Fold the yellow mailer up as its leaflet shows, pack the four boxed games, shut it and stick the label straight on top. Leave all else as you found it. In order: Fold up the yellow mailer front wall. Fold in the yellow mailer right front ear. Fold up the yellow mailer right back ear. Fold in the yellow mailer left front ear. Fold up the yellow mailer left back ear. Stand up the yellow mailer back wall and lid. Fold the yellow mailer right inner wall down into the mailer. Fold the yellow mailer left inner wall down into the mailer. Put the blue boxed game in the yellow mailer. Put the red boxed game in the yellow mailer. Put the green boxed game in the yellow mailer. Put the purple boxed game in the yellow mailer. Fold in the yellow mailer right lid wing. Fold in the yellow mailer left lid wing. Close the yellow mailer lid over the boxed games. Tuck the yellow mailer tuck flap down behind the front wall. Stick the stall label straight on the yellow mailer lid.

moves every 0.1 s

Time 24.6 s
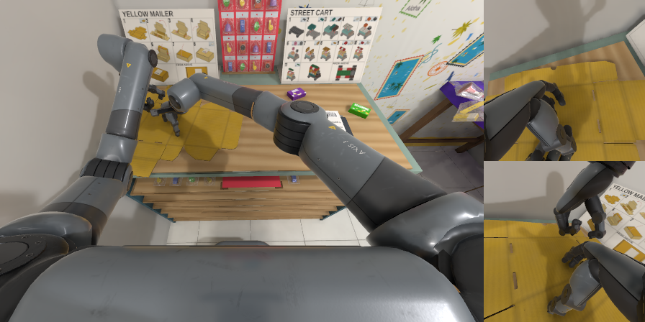C558 R429616364478597490443496582079t517499623i528594625m506595624r483594621e530559308 L415603384546582533581445523025t518482608i527425609m506456575r487460567e418587293 E500558

L485460506498500503500e471464508
L486470505498500502500e470465503
L491485505499500501500e482478501
Rt501509501r500501501
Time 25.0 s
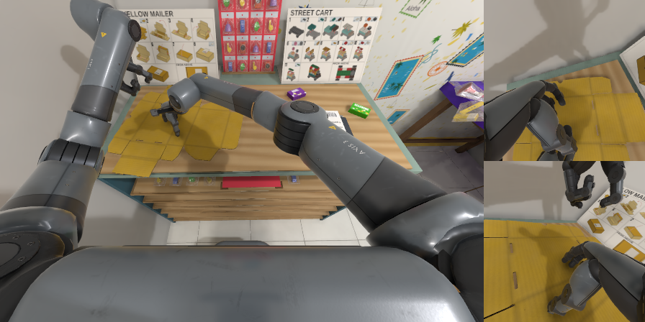C558 R429616365478597490443496582078t517499624i528594625m506595624r483595621e530559308 L411588385543585531582449524025t518482608i527425609m506456575r487460567e407574295 E500558

L498504505
Rr500500502
hold
hold
L497505505
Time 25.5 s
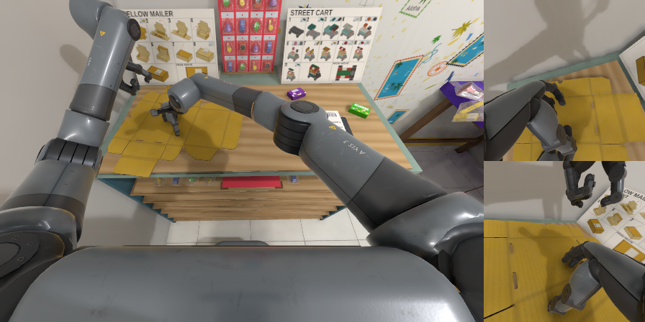C558 R429616364478597490443496582077t517500624i528594625m506595624r483594621e530559308 L411588385543585531583449524025t518482608i527425609m506456575r487460567e407574295 E500558

L496507506
L496507507
Rt501506501 L496507507
Rt500504501
